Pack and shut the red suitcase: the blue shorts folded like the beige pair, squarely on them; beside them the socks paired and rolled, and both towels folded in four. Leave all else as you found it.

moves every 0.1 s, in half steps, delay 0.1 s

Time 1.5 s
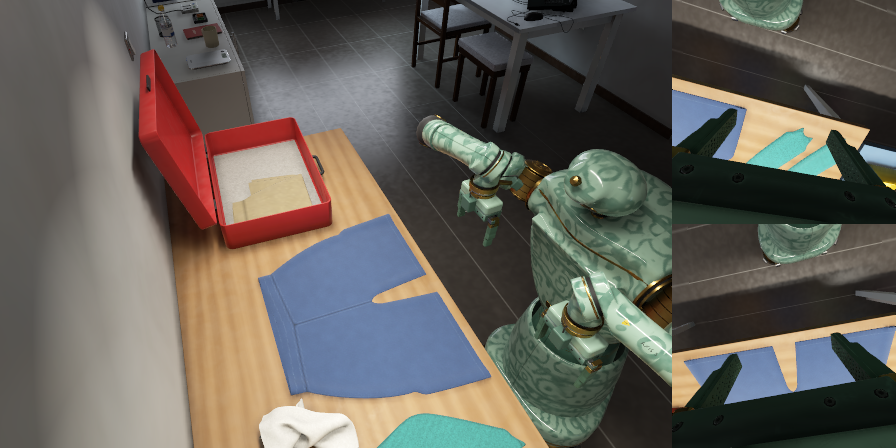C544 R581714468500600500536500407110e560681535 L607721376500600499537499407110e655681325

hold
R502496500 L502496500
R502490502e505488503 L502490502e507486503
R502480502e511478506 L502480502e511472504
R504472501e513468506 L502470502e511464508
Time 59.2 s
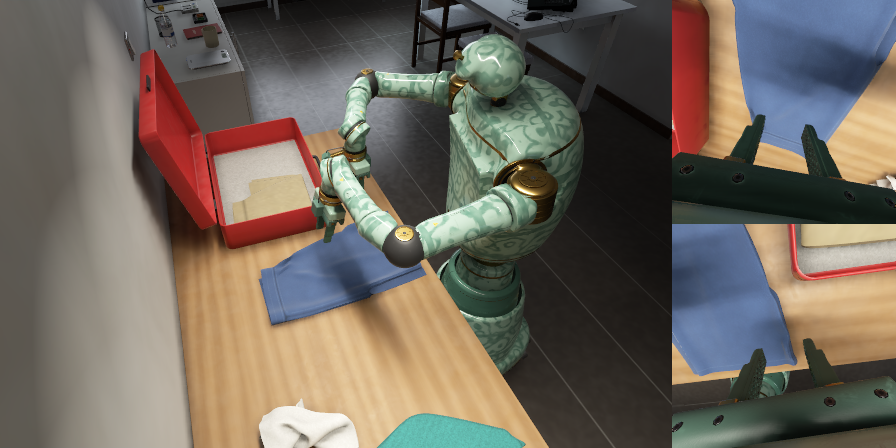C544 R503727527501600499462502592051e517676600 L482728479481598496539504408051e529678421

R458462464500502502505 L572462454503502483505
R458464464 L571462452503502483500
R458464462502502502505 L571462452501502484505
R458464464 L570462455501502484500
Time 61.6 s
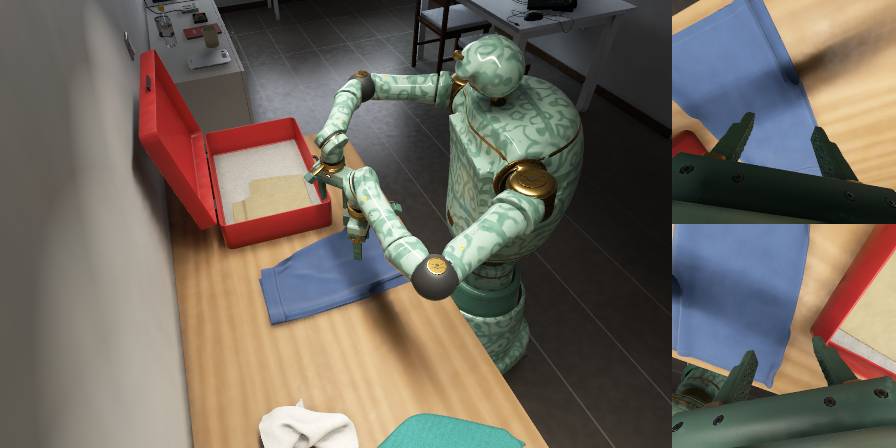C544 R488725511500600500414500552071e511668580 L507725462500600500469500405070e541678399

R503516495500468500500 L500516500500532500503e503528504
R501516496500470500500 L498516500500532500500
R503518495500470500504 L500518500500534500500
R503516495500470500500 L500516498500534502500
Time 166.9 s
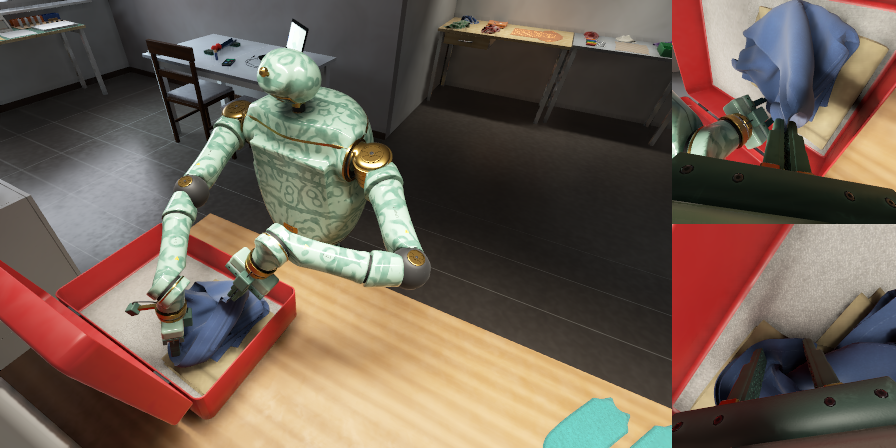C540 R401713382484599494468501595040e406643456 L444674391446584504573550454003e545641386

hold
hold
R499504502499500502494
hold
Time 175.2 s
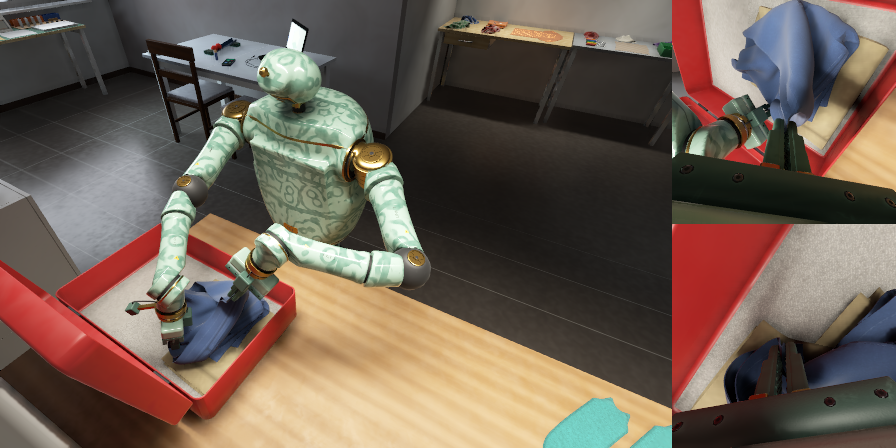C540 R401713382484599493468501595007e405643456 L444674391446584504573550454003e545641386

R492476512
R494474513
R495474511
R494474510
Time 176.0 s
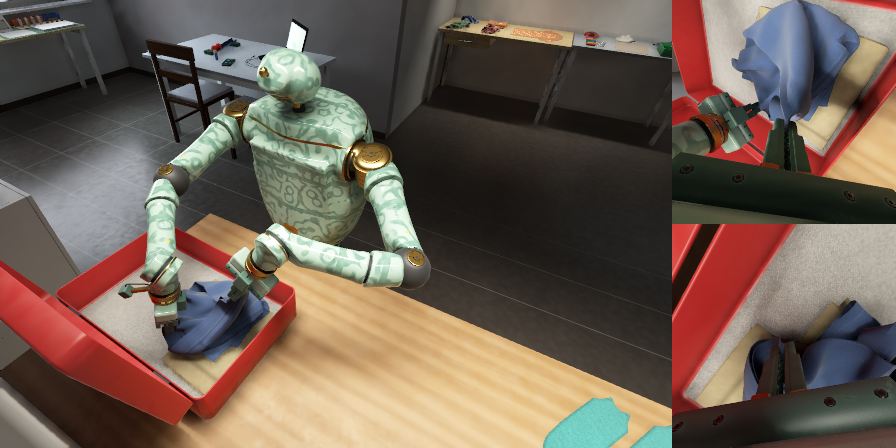C540 R398702387484598493468502595004e393638461 L444674391446584504573550454003e545641386

R498490503
hold
hold
hold
R499484509498494499500 L502494497497500498500
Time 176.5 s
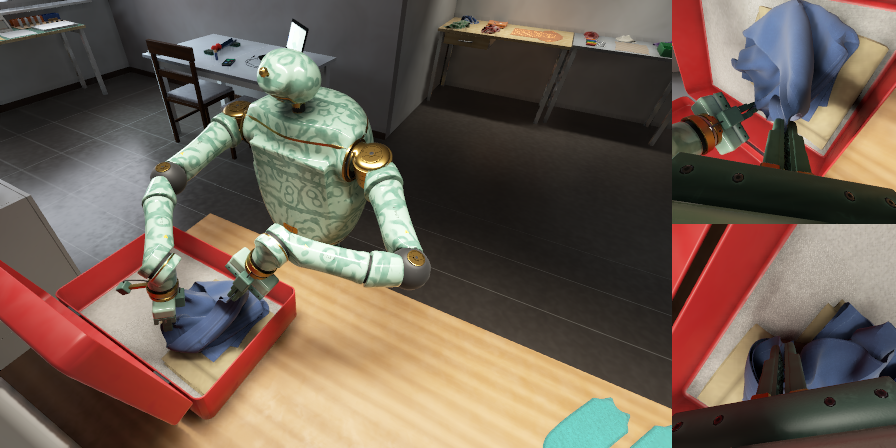C540 R398701387484599493468501595004e391636461 L444674391446584504573550454003e545641386

R495468518494488498500 L504490491493500496500
R492462523492484497500 L503486488492498495500
R492462523492484495500 L503486488493498493500
R494462520493484496500 L503488488491498492500
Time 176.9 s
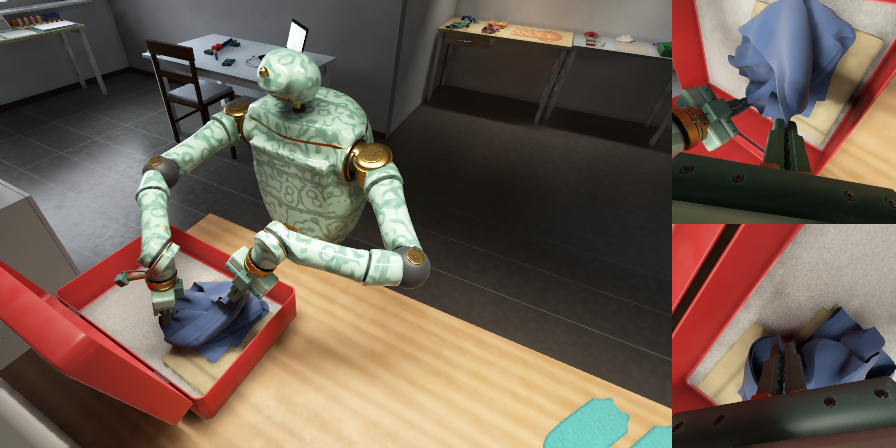C540 R397695390485598488461505592004e384634466 L445673389448585500575546452003e544639386

R494464520493484496500 L503488488491498492500
R494462520492484497500 L503488488493498493500
R493462522492484497500 L503488488492500495500
R495464523493484496500e468496534 L503488488492500495500
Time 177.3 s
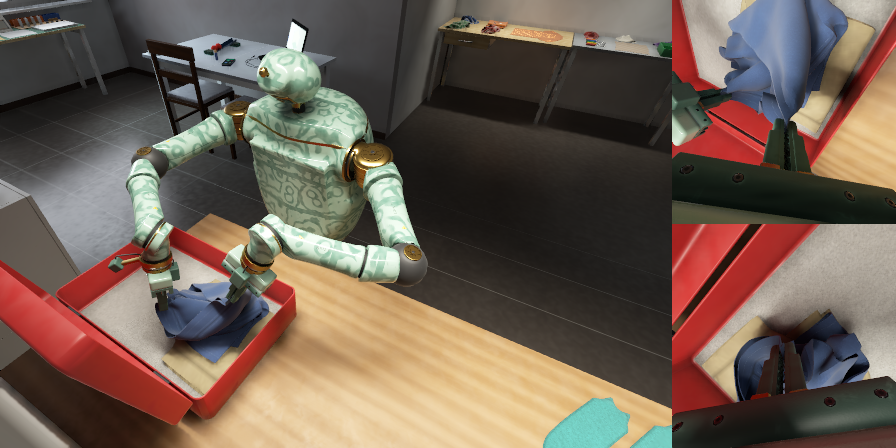C540 R395687394490598481451512586004e375630473 L445670386453588495578539451003e542636385

R493464522493484496500 L504486486491498492500
R493464522493484496500 L504488486491498492500
R494462520492484497500 L503486488493498493500
R496462521492484497500 L505488489493498493500
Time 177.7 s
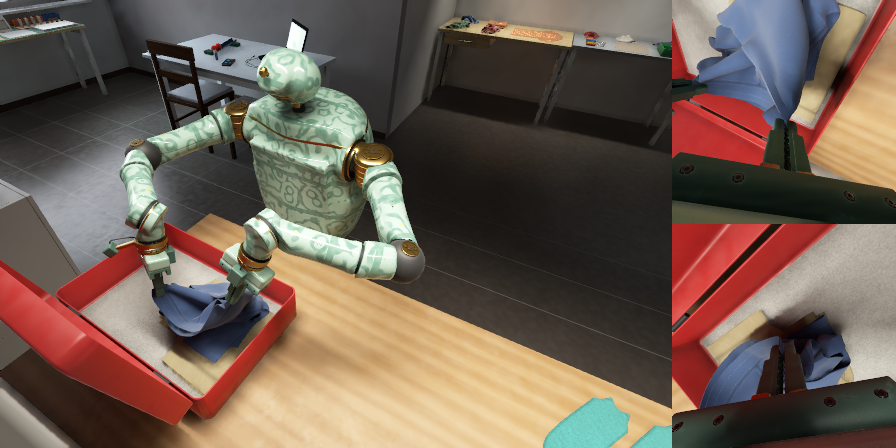C540 R394680399495597474441518579004e369629480 L446668383457590489580532449003e540633384

R494460520492484497500 L505486489493500493500
R494462520494488498500 L504482493492500495500
R497464519495490504500 L505474496
R500462519496492507500 L506472499496498500500
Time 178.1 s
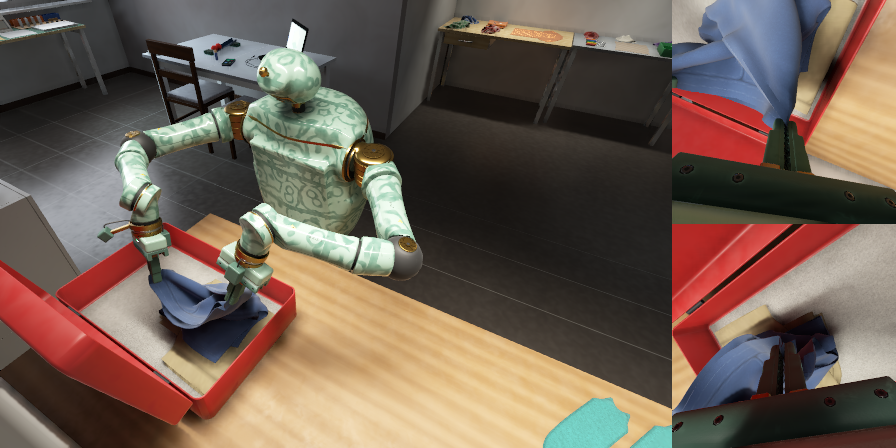C540 R393672403500595469433523571004e364626486 L447665380461591484582525448003e538630383

R498462518496492507500 L507472497496498500500
R498464518496492507500 L506474499494500498500
R497464519496492507500 L504472498
R498462518495492508500 L504472498497500498500
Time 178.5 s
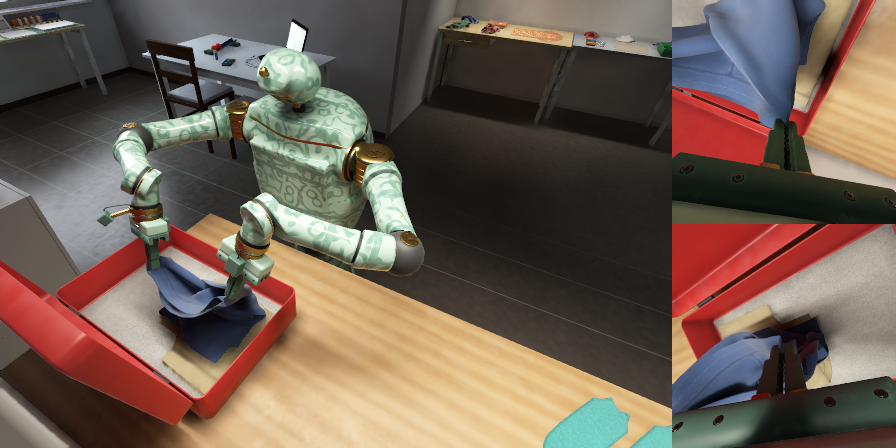C540 R392664407497594465428522566004e361622490 L448659380462590480582523448003e538626383

R498462518495492508500 L506472499494500498500
R498462518496490507500 L506472499494498498500
R497462519496490507500 L506472499
R497462519496492507500 L506472499497500498500
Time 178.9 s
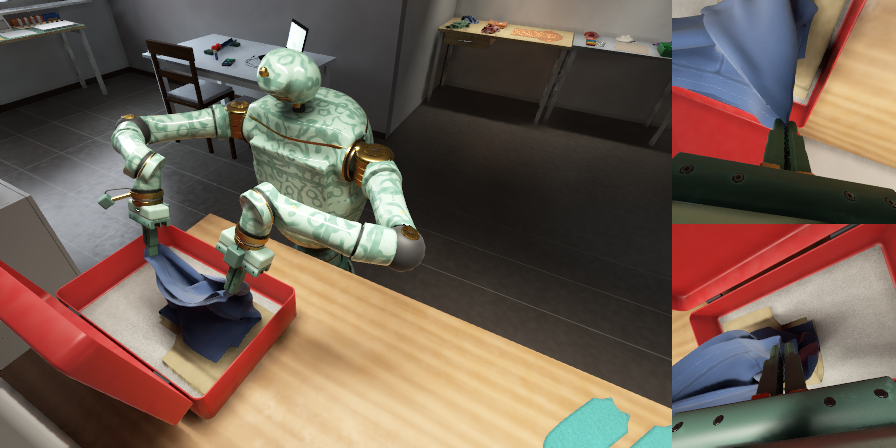C540 R391656410494592461423520560004e359617494 L448653379463590477583521447003e538623383

R498462518496492507500 L506472499494500498500
R498464518496492507500 L506472499494500498500
R500462519496492507500 L506472499496500500500
R500460514494496506500 L504466500494498501500
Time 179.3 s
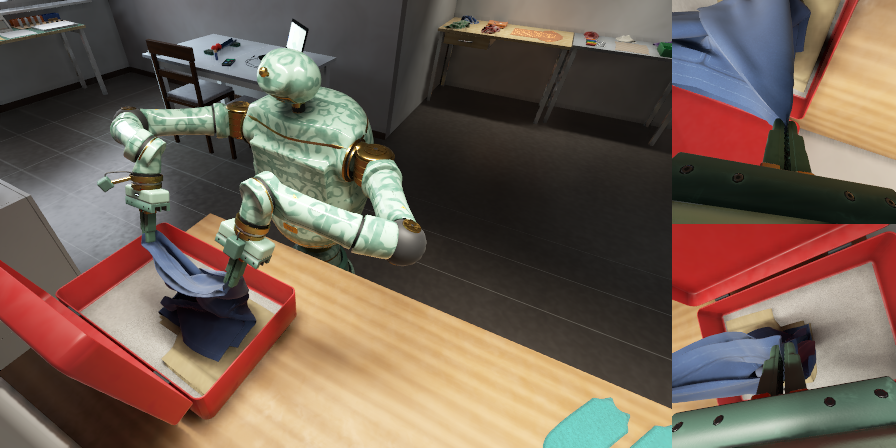C540 R391648414491590457418518555004e358613498 L449647379464589474583518447003e538619383

R502456508494500506500 L504460505493498503500
R503456507494500506500 L505458508493498503500
R503456507494500506500 L506456506492498505500
R503456507492502505500 L506454506492498505500
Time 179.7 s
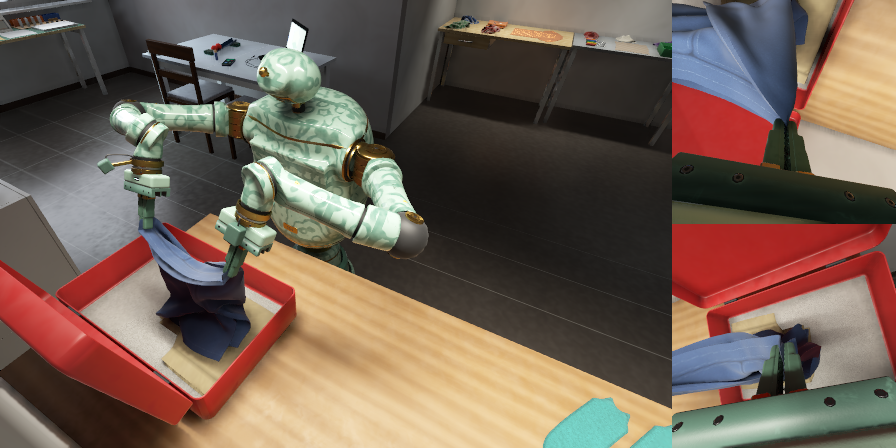C540 R391639416488587453417517553004e358609501 L450640379463588469583517447003e538614384

R503456507492502505500 L505456508493500503500
R502456508492500505500 L505456508493500503500
R502456508494500506500 L503456507492498505500
R502454508494502506500 L505456508492498505500
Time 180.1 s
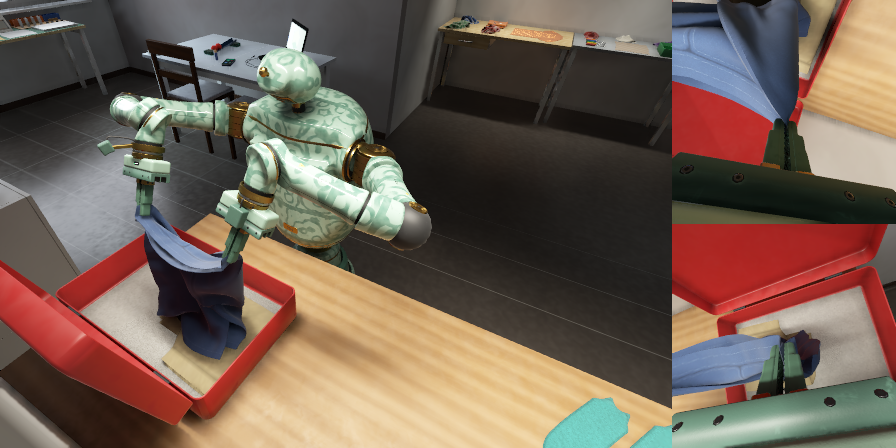C540 R391630418485584448417518553004e358604502 L451630380460585464583517447003e539609385

R503454507492502505500 L506456506492498505500
R503456507492500505500 L506456506492498505500
R503456507492500505500 L505456508492500505500
R502456508492502505500 L505456508492500505500
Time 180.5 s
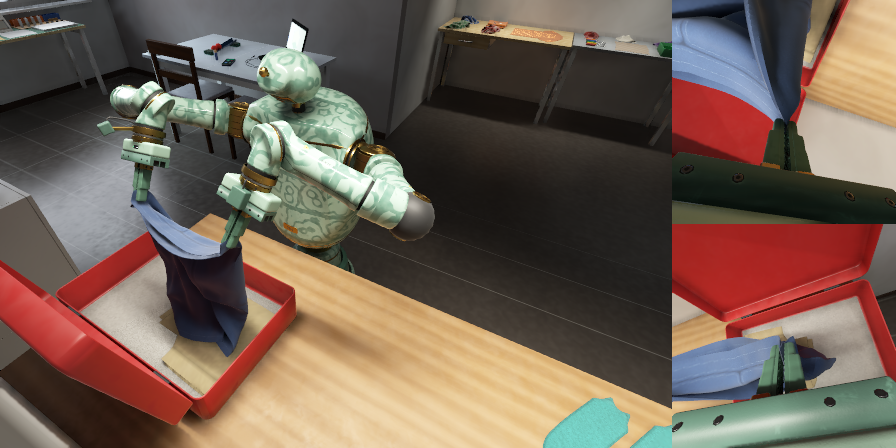C540 R392621419481581444417517553004e359600504 L452621381458581459583517447003e539603386

R503458507494502506500 L504458505493498503500
R504472505 L502472504496498502500
hold
hold
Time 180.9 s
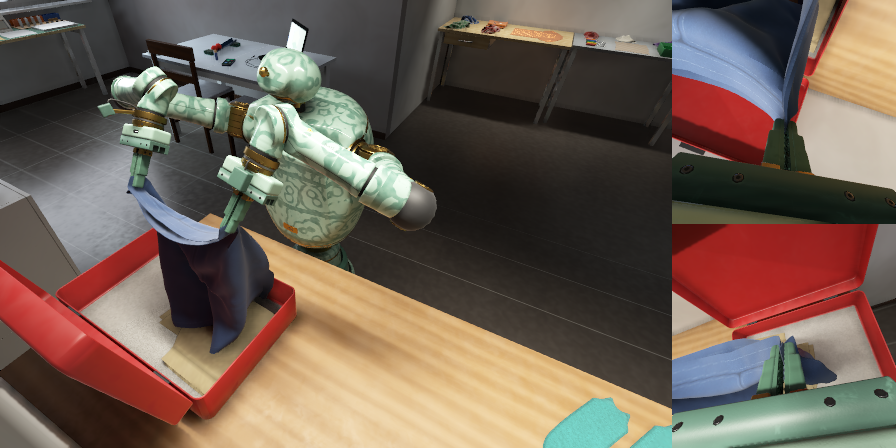C540 R392613420478578441417517553004e360595505 L452613383456578455583517447003e540599387

hold
hold
R501498503
hold
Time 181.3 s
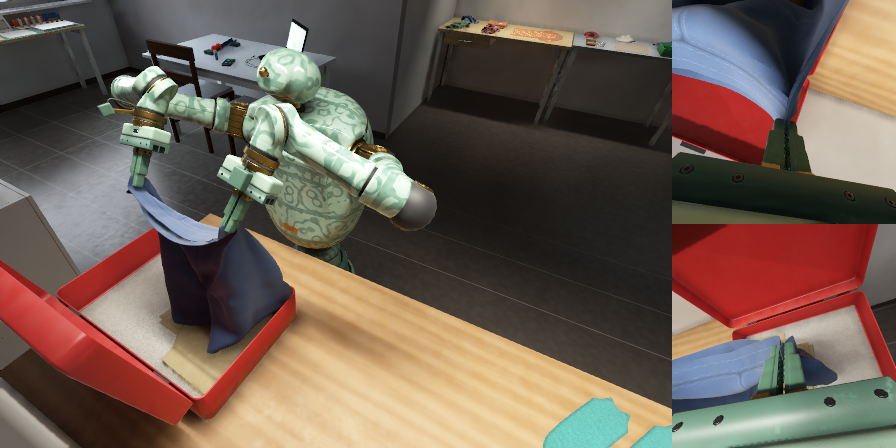C540 R392613420478578441417517553004e360595505 L452613383456578455583517447003e540599387

hold
hold
hold
hold
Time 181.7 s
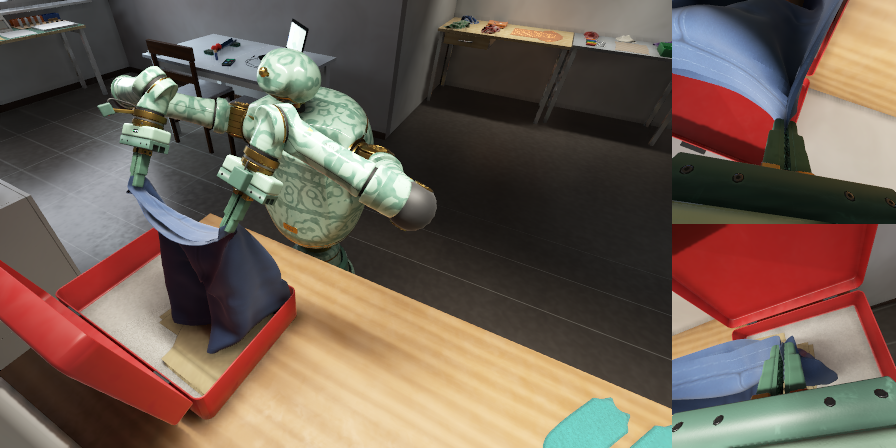C540 R392613420478578441417517553004e360595505 L452613383456578455583517447003e540599387

L502498501
hold
hold
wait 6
R501490503498500499500 L502492501
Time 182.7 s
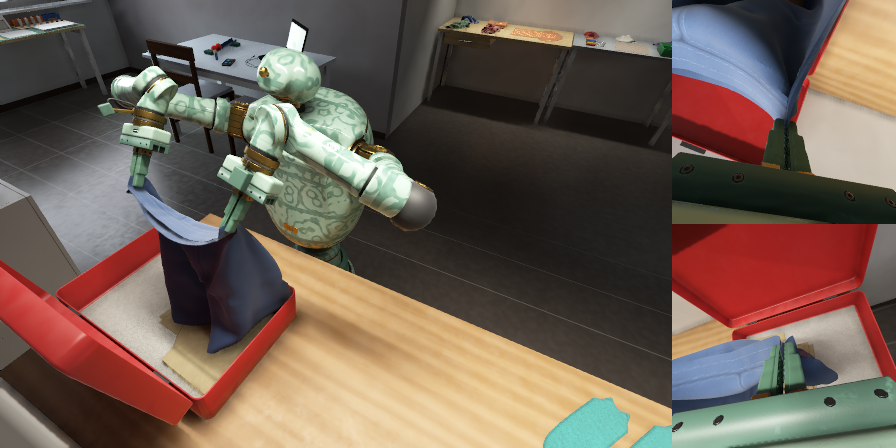C540 R392613420478578441417517553004e360595505 L452613383456578455583517447003e540599387

R501480503e504484505 L502480504e507474507
R502468504e506468506 L502466504e511456512
R504458505499500502500e507458507 L504456505e512448515
R502450504e510454506 L502452504499500502500e511444516
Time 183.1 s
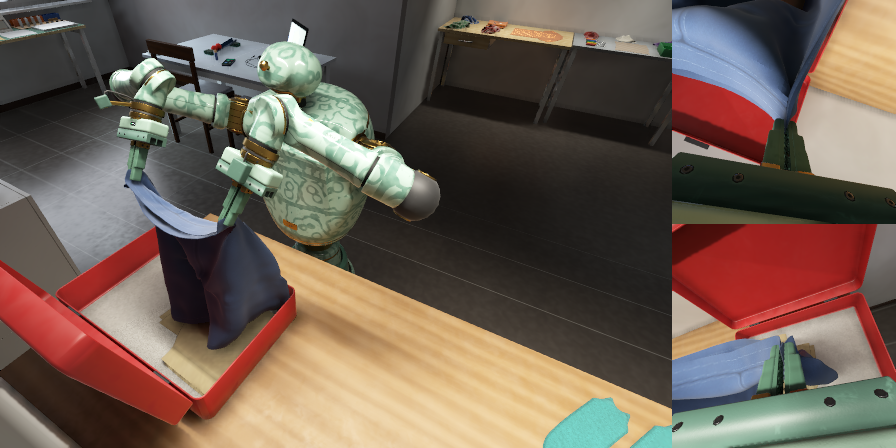C540 R392608421479577440417518553004e361592506 L452608383456578455583517447003e541594389

R502444501e511452505 L502444501e508442517
R500446500e511452505 L500444500e505444515
R502452501e508456505 L502452501e504450512
R501456503e507458507 L502458501e505454510
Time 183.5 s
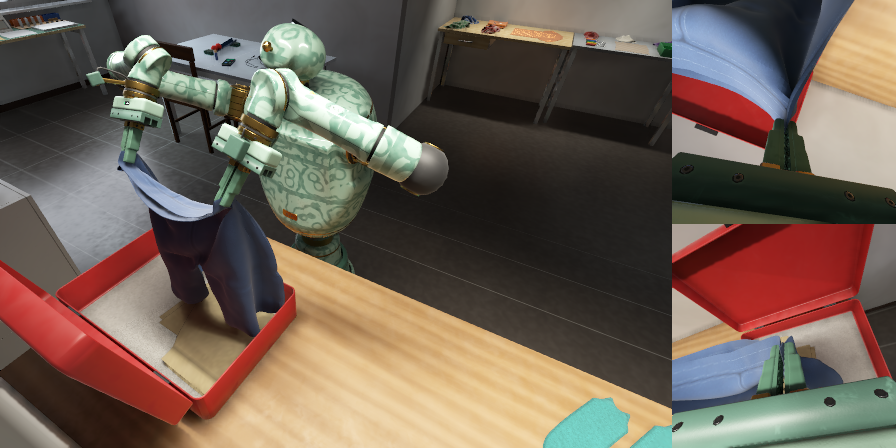C540 R392597421478577440417517553004e363582507 L453597383455577455583518447003e542582392

R502456501e507458507 L502458501e503454509
R502456501e507458504 L501456503e503454509
R502456501e507458504 L501454503e502452508
R499454502e506456506 L502454501e503452509
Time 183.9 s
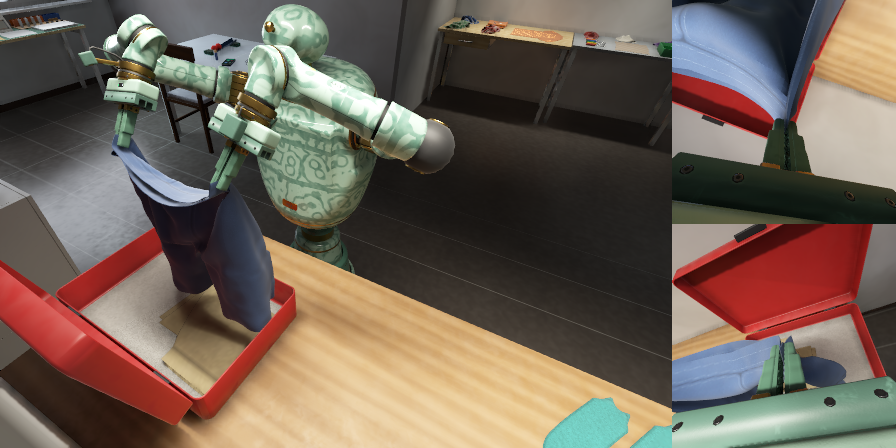C540 R393587421478577440417517553004e365573508 L453587383455577455583518447003e543572394

R499456502e506456506 L500456500e503452509
R502458501e507458504 L500458500e502456508
R502462501e505462503 L500462500e501460506
R500460500e505460503 L502460501e503458507
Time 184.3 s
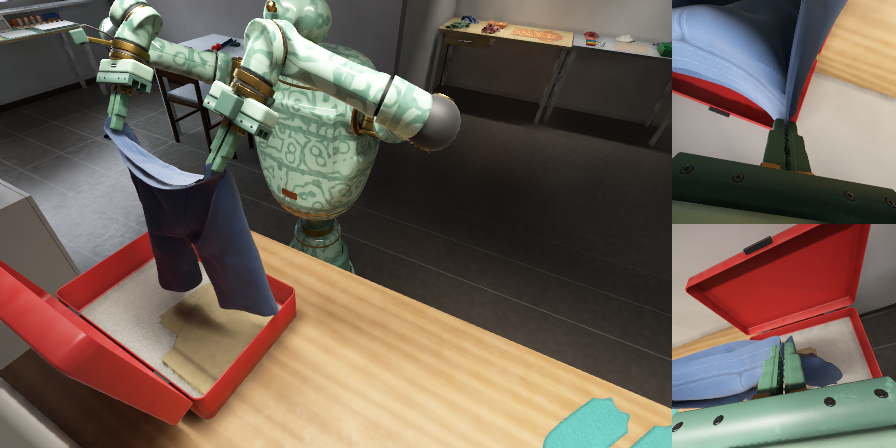C540 R393578421478577440417517553004e366563509 L452578383455577455583518447003e544562396

R500456500e505458503 L502456501e502456508
R501460503e505462503 L502460501e501458506
R502460501e503460502 L500460500e501456506
R500458500e503458502 L500458500e501454506
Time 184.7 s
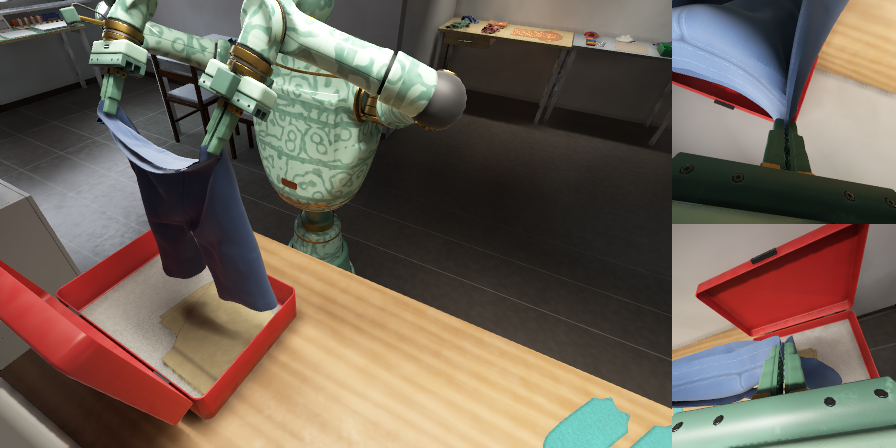C540 R392570421478577440417517553004e367555510 L453570383455577455583518447003e544553397

R500462500e502460504 L500462500e501456506
R499474502e501468503 L502474501e502466504
R499484502 L502484501e501478503
R500492500 L500494500501500498500
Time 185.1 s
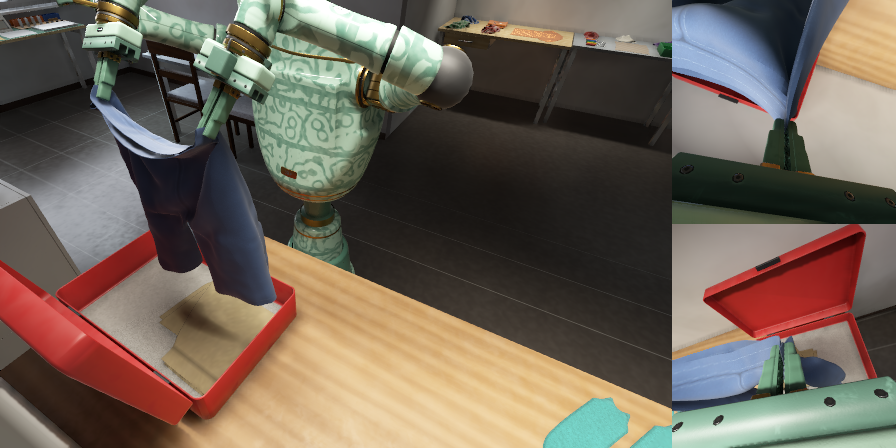C540 R392563421478577440417517553004e368547510 L452563383455577455583518447003e545544398

hold
hold
hold
hold
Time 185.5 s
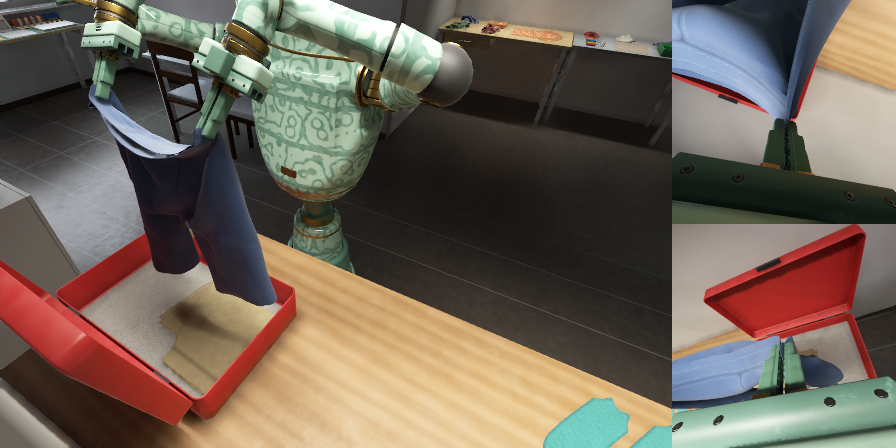C540 R392563420478577440417517553004e368546510 L452563382456578456583517447003e545543399

hold
hold
hold
hold
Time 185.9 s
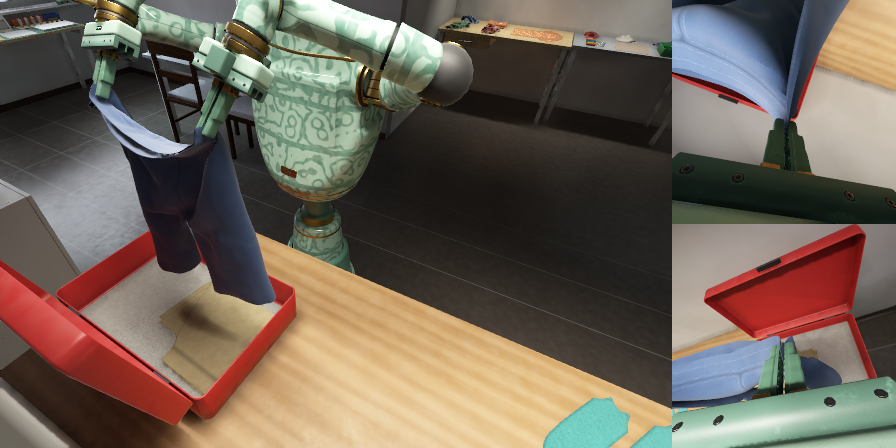C540 R392563420478577440417517553004e368546510 L452563383456578456583517447003e545543399

hold
hold
hold
hold
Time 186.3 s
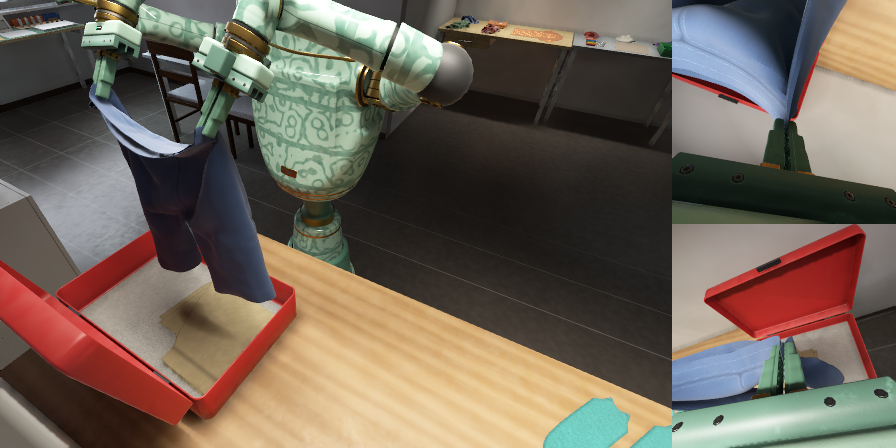C540 R392563420478577440417517553004e368546510 L452563383456578456583517447003e545543399

hold
hold
hold
hold
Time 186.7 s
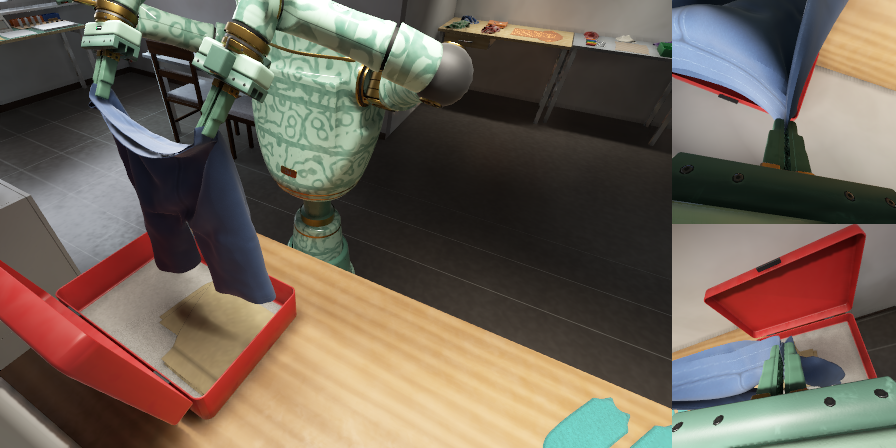C540 R392563420478577440417517553004e368546510 L452563383456578456583517447003e545543399

hold
B498502500
B496505500
B493507501
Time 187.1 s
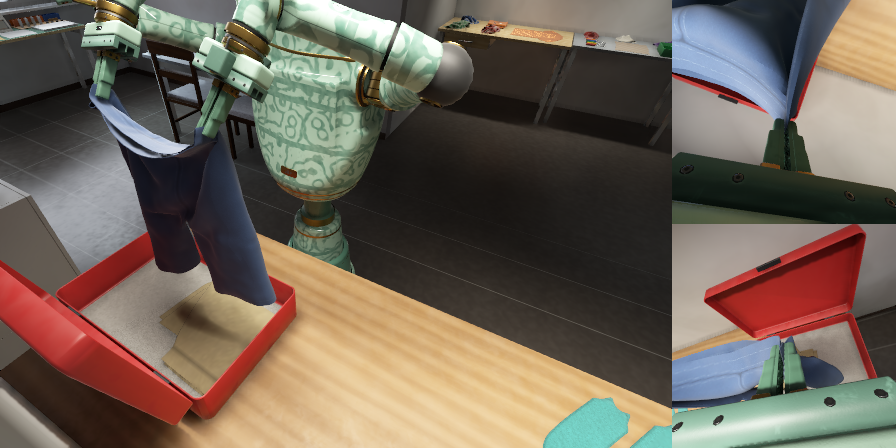C540 R392563420478577440417517553004e368546511 L453563383456578456583517447003e545543399

B490510501
B487513501
B485515501
R503498502 B483517502
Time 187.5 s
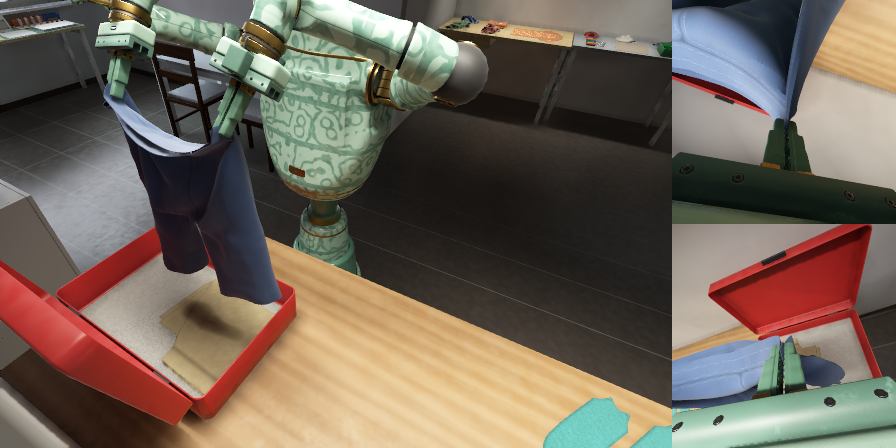C540 R400563421478577440417517553004e374546511 L460563384456578455583517448003e551543400

B480520502
B478522502
B476524502
B474527502
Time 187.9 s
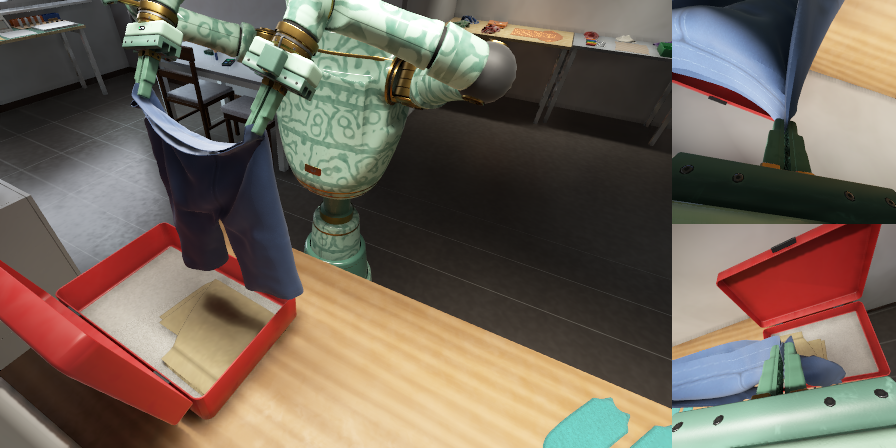C540 R412563423479577440416517552004e385546513 L473563386456578455584517448003e563543402

B472529502
B470530502
B468531502
B467533503
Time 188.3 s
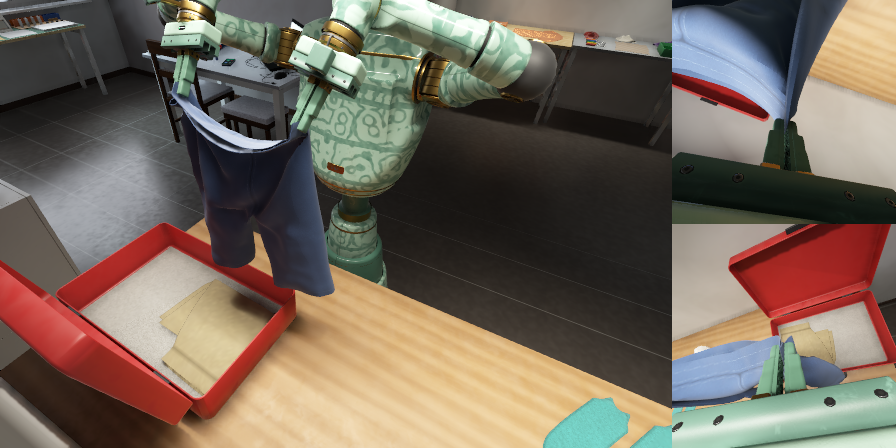C540 R430563426479577440416517552004e402546516 L491563389456578455584517449003e581543406

B466534503
B465535503
B464537503
B464537503
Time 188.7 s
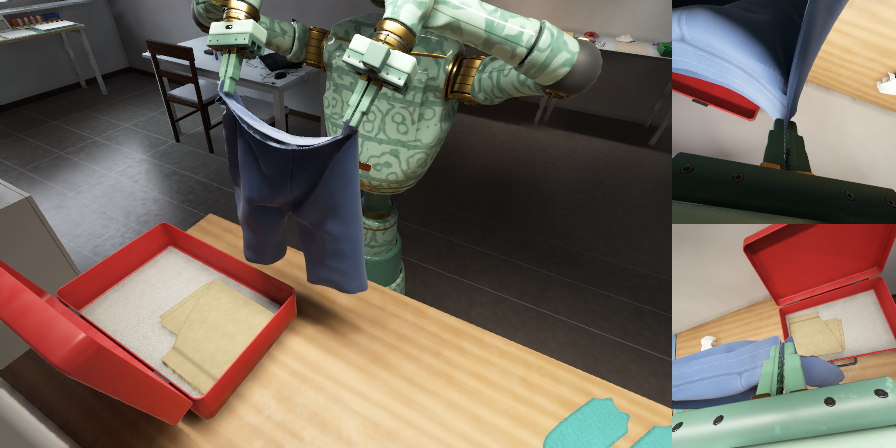C540 R451563430480577440416517551004e422546519 L512563393457578454584517449003e602543411

B463537503
B463537503
B463538503
B463538503
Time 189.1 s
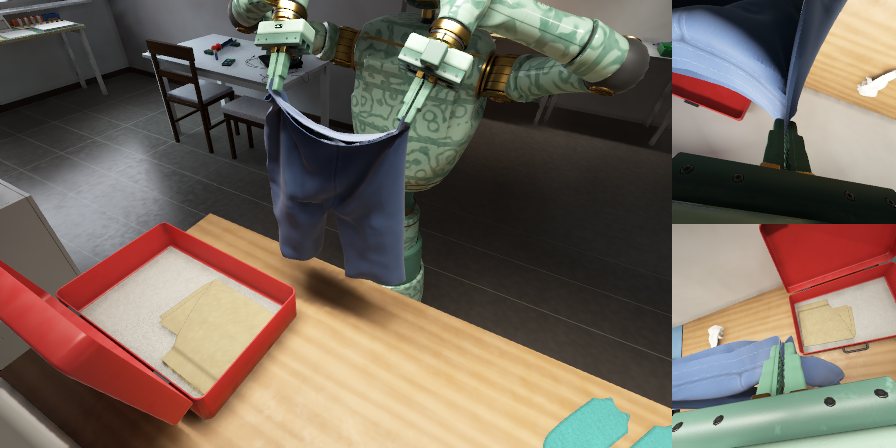C540 R475563434480577440415517550004e444546523 L536563398457578454585517450003e625543416

B463537503
B463536503
B464536503
B466535503
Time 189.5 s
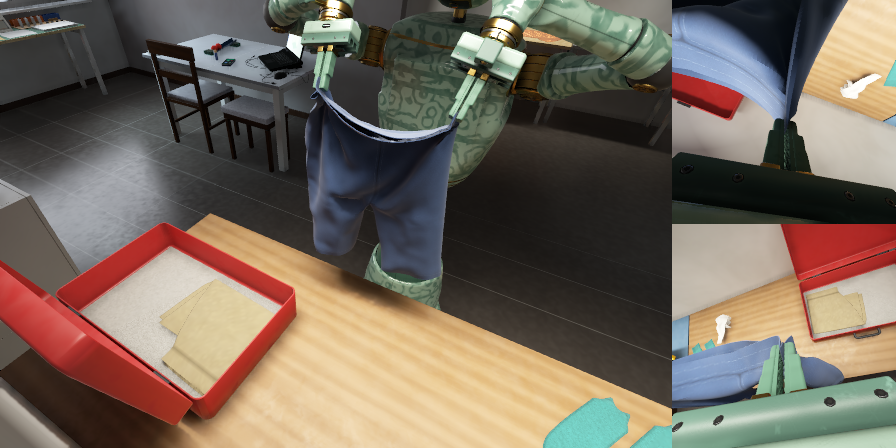C540 R498563438481577439415517549004e467546527 L559563403457578454585517451003e648543422

B467534503
B467533502
B469531502
B471529503
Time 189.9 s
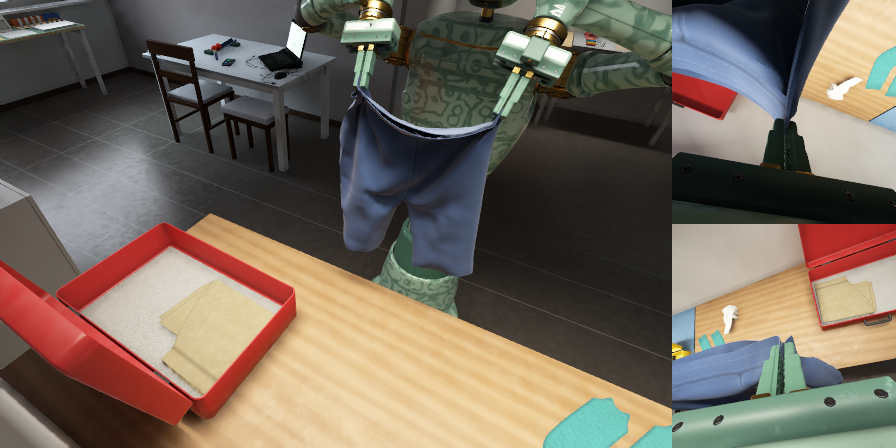C540 R518563442481577439414517549004e487546530 L580563407458578453586517451003e669543427

B473527502
B475526502
B476524502
B478522502
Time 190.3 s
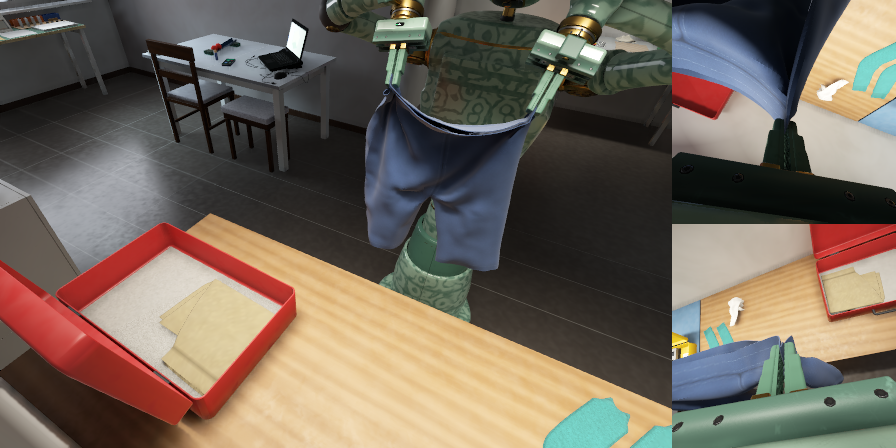C540 R535563445482577439414517548004e503546534 L597563411458578453586517452003e686543432

B481519502
B484516501
B486514501
B488512501
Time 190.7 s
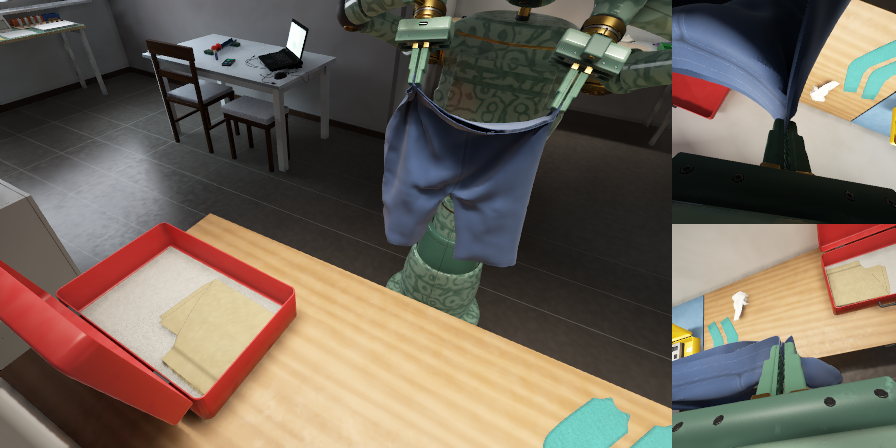C540 R546563448482577439414517548004e515546536 L608563414458578453586517452003e698543435

B491509501
B494506500
B496504500
hold
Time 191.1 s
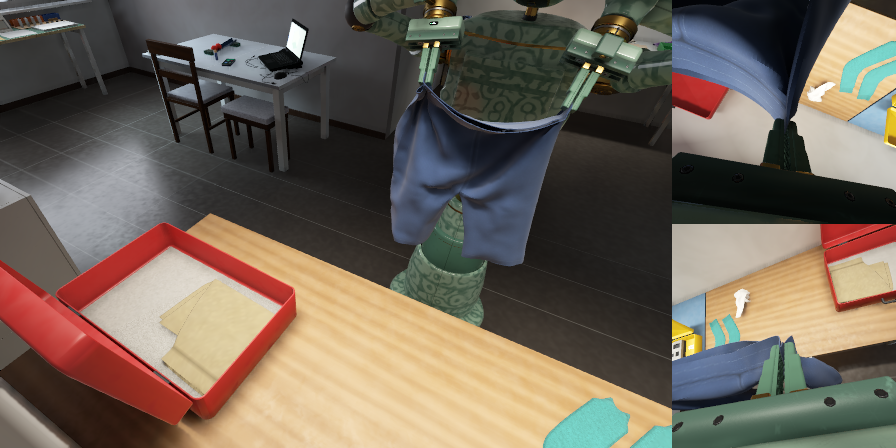C540 R551563449482577439414517548004e520546537 L614563415458578453586517452003e704543437

hold
hold
hold
hold
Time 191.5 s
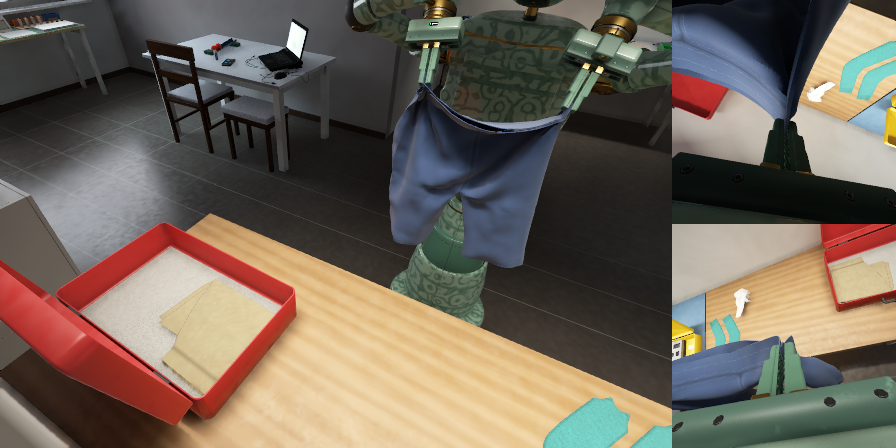C540 R551563449482577439414517548004e521546537 L613563415458578453586517453003e705543437

hold
hold
hold
hold
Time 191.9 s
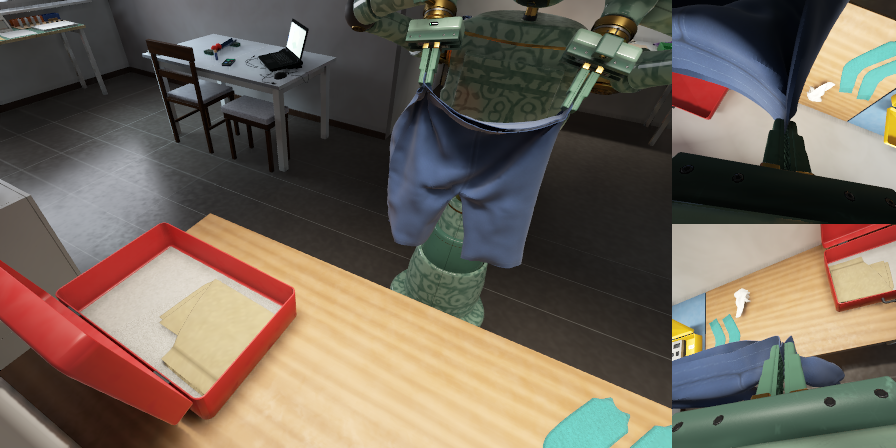C540 R551563449482577439414517548004e521546537 L613563415458578453586517453003e705543437

hold
hold
hold
hold
